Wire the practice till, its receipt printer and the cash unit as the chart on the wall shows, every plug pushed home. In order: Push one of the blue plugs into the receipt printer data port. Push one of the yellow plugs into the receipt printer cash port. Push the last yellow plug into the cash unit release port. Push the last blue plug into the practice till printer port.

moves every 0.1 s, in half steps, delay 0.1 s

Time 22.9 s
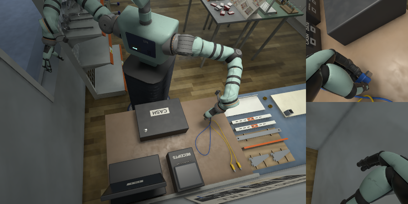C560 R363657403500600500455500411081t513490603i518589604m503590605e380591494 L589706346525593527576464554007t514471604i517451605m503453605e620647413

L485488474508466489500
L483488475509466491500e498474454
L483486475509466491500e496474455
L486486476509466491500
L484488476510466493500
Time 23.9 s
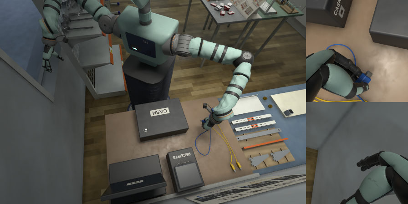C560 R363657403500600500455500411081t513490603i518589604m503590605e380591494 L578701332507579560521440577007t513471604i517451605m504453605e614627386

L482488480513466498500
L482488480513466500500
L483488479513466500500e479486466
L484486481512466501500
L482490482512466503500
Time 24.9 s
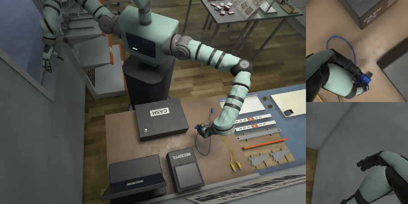C560 R362657403500600500455500411081t513490603i518589604m503590605e381591494 L567696322462562569479422559007t513472604i517452605m504453605e607629372

L478492486510466506500
L479494488511466508500
L480494490511466510500
L478494491510466511500
L478494491507466510500
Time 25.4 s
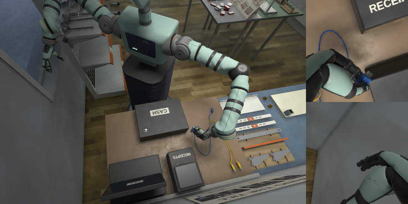C560 R363657403500600500455500411081t513490603i518589604m503590605e381591494 L560694318437551559469414541007t513472604i517452605m504453605e606631370

L476494492507466510500
L476494492507468510500t501485495i500508497m500509495
L487494495505480506500
L496496500
hold
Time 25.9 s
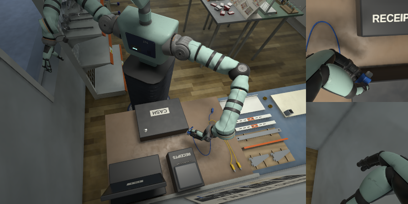C560 R363657403500600500455500411081t513490603i518589604m503590605e381591494 L554694315422543545467410529007t514472604i517452605m504454605e606632370

L501496502498500501500
hold
L500498504500500500500
L499498503500498500500
L490496498503484505500
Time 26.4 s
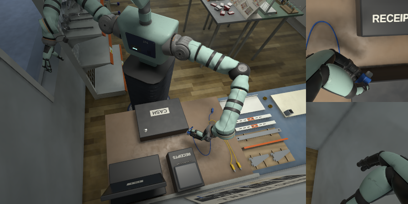C560 R363657403500600500455500411081t513490603i518589604m503590605e381591494 L554694315421543543467410528007t514472604i517452605m504454605e606631370

L478494495505472511500
L472494493506468513500
L473494495504466513500
L471492496502464514500
L471494496502464513500
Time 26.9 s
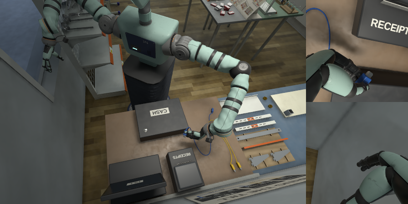C560 R363657403500600500455500411081t513490603i518589604m503590605e381591494 L546692312406530517472405514007t514472604i517452605m504454605e608629373

L469494495502466513500e508504512
Re495500498 L470494497501466515500e510514517
L471494499499466516500e508510516
L468496498498466514500
L465496497498466514500
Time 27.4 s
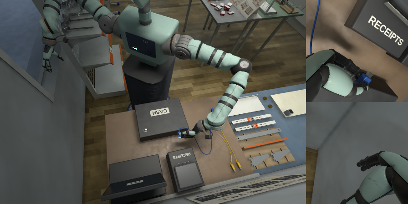C560 R363657403500600500455500411081t513490603i518589604m503590605e381591494 L538692310402519488480402507007t514472604i517452605m504454605e610630376

L466498499497466512500
L470502501496470511500
L474504501496474511500
L480508501497480508500
L487510502498486505500
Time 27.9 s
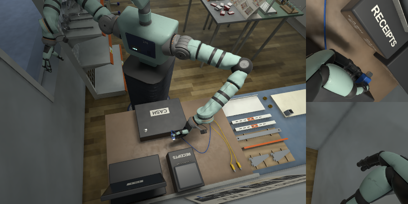C560 R362657403500600500455500411081t513490603i518589604m503590605e381590494 L530693309408508463489401505007t514472604i517452605m504454605e609629375

L494504501499492503500
hold
L502498504
L502498504
hold
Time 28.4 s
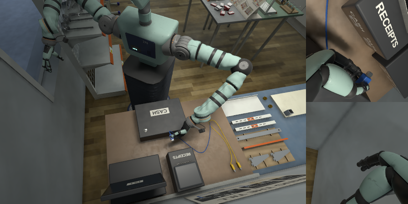C560 R362657403500600500455500411081t513490603i518589604m503590605e381590494 L529694309409507460490401505007t514472604i517452605m504454605e608628374

L502500499
L503512492496504502500
L503526483493510503500
L507538472491512504500
L507548468491512504500
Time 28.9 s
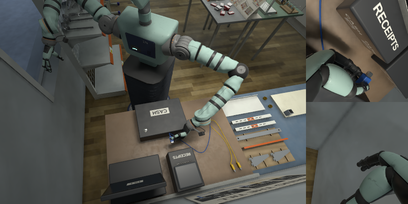C560 R362657403500600500455500411081t513490603i518589604m503590605e381591494 L530701304406503466493401511007t514472604i517452605m504454605e609642375

L507554472493510503500
L504556480495508503500
L503552488
L503542492
L502530495
